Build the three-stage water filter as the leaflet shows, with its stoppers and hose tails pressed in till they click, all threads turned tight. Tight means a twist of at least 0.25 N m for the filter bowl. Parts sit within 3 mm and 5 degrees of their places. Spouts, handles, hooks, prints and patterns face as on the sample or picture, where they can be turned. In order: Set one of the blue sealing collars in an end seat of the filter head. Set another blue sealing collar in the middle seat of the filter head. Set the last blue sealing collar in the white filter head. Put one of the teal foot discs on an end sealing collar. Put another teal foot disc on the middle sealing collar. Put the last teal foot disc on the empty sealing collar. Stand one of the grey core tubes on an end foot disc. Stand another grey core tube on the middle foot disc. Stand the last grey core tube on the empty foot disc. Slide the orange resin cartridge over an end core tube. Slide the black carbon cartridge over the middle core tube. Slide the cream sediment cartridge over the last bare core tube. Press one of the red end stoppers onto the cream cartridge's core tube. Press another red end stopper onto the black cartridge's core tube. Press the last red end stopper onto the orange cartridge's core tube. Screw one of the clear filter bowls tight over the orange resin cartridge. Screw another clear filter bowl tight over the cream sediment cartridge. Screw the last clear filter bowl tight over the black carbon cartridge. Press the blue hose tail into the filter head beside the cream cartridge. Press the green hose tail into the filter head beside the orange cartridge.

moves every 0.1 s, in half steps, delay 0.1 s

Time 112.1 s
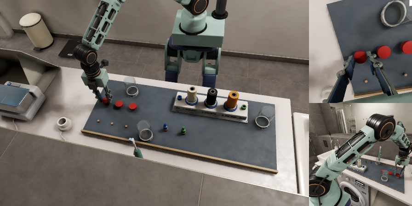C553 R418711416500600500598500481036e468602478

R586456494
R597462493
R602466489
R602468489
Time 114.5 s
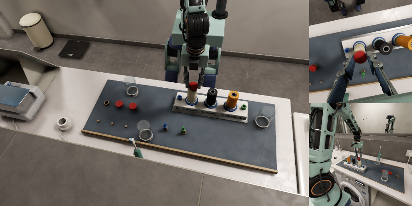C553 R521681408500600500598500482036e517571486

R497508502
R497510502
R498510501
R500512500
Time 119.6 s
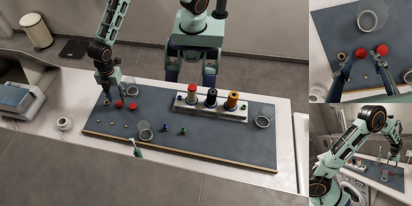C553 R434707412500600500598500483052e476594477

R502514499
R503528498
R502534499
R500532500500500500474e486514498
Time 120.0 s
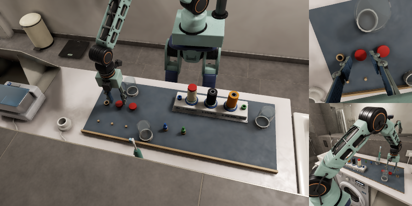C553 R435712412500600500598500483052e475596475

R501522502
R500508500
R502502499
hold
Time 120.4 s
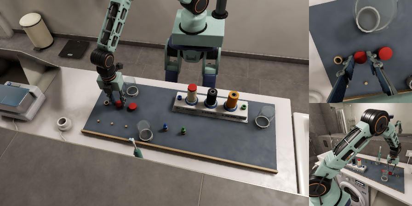C553 R435714412500600500598500483036e474598475

hold
hold
hold
R500486500
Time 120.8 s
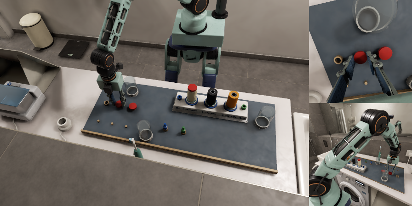C553 R435714412500600500598500483036e474598475

R504470499
R525448497
R551436496
R576438493
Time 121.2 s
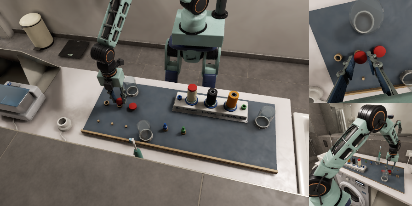C553 R441704411500600500598500483036e479591478

R592450492
R599458492
R604460491
R604462491
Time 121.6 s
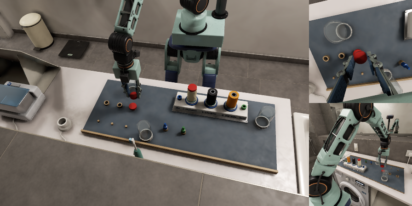C553 R459695410499600500598501483036e489583480

R604464491
R605464490
R606464491
R604464491e540482516
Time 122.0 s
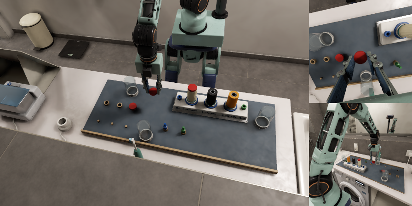C553 R482687408499600500598501483036e501576482

R604464491e535484515
R604464491500498497500
R606464491
R606464491
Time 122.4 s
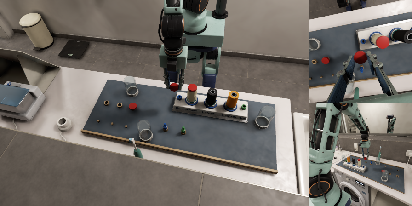C553 R508678406499600500599501483036e512572486

R605464490
R605470490
R604480491
R595508492
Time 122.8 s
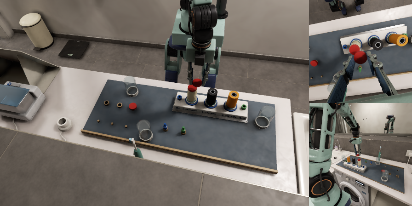C553 R528672404499600500599501483036e518571486

R579534494
R547548494
R520546498
R504528499
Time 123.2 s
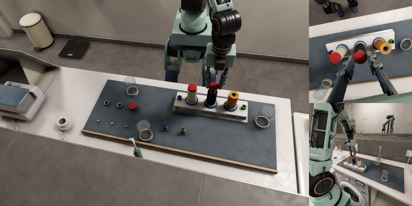C553 R542679403499600501599501484036e521572480

hold
hold
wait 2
R497504502
R496508501
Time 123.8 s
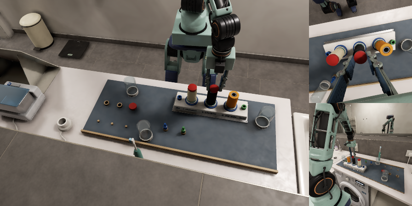C553 R542682403500600500599500483036e520573479

R496510501
R498512501
R500512500
R502512499
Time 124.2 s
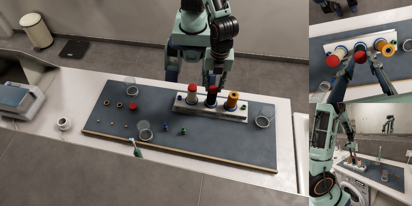C553 R542684403500600500599500483036e520573478

R500508500
hold
hold
R500508497
R500514497
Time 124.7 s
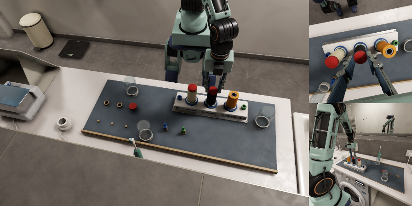C553 R542685403500600500599500483036e520574477

R500522497
R500528497
R500532497
R500534497
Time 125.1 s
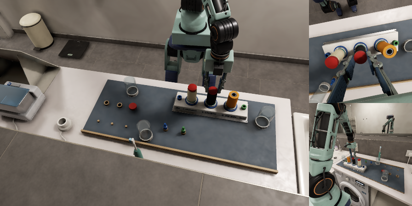C553 R542685403500600500599500483036e520574477

hold
hold
R500542497
R500548497
hold
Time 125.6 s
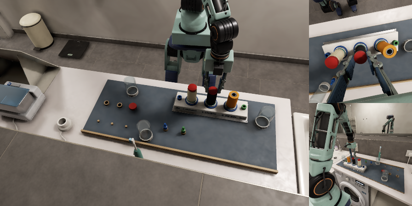C553 R542686403500600499599500484036e520574477

R500544497
hold
hold
R500522497
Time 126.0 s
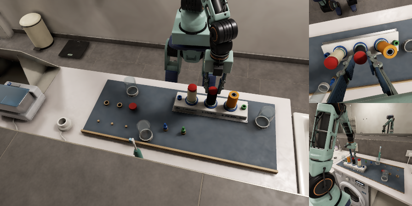C553 R542686403500600499599500484036e520574476

R500506497502500499511
R500502497
hold
hold
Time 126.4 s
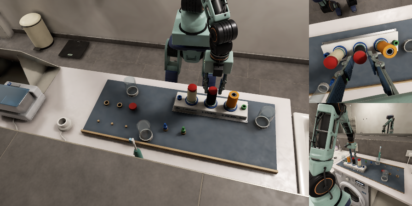C553 R542687403500600500599500484047e520574477

R501496502
R500480500
R494464502500500500505e497492517
R470458502e490490524
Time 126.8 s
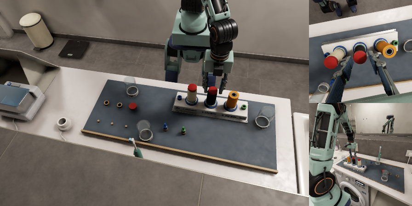C553 R542684403500600500599500484047e520573479

R441462502
R415478504
R403498504
R396510505501502502500
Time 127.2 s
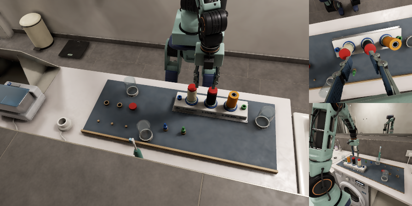C553 R527677404501600500599499484052e516572484

R394514506
R397514506
R399514505
R396516505
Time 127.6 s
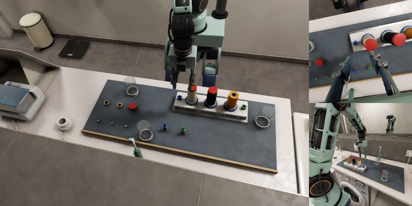C553 R505680405500600500599500483052e510573484

R396514505498502501500
R395514507e456516497
R397514506
R399518505
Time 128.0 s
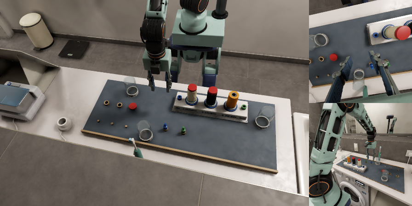C553 R485682406500600500598499482052e503575484

R399524505501502502500
R403536504
R415550504
R432570504
